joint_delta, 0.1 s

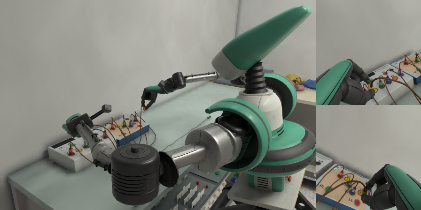R joints 109 54 -97 113 44 -57 82, 614 -130 975, 32 19 -93, 95 -7 31, 2, tips 16 35 124, 16 58 126, 6 45 63, -10 43 56, -22 42 51. L joints 114 79 -107 104 111 -23 4, 597 263 980, 26 -49 -83, -91 18 -38, 1, tips 14 -35 124, 16 -59 125, 7 -44 64, -10 -43 57, -22 -41 52. Torso joints 195. Base. Camera -134 835 1419, 54 -77 -34, -82 -58 2

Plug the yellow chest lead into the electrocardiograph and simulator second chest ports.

R461426511427413534566498t502511497i502489496m500499500r500500500l500500501 L302462674426776534201499t502489497i501510497m500499499r499500499l500500500 B500500500
